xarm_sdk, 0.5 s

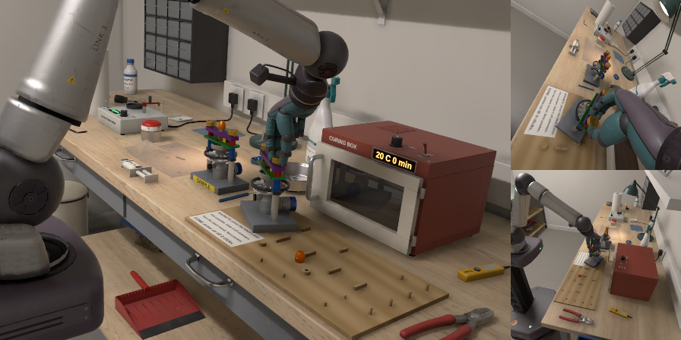R 549 60 163, -1 0 -100, 29 96 0, 18, tips 14 30 124, 24 62 125, 7 63 125, -10 42 56, -22 42 51. Base. Camera -97 -702 456, 58 75 -31, 80 -59 7
arm.set_servo_cartesian([548.7, 59.6, 162.6, -179.8, -0.4, 162.9])
arm.set_gripper_position(159)
arm.move_thumb(13.7, 29.6, 123.8)
arm.move_index(23.6, 62.3, 125.4)
arm.move_middle(6.7, 62.7, 125.4)
arm.move_ring(-9.8, 42.1, 56.0)
arm.move_little(-22.0, 41.9, 50.9)
base.move(0.0, 0.0, 0.0)

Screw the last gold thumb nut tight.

arm.set_servo_cartesian([548.0, 59.3, 162.7, -180.1, 0.0, 115.5])
arm.set_gripper_position(29)
arm.move_thumb(15.7, 34.6, 122.9)
arm.move_index(23.4, 59.3, 124.4)
arm.move_middle(6.0, 59.1, 124.5)
arm.move_ring(-9.7, 42.6, 57.1)
arm.move_little(-21.0, 41.9, 51.9)
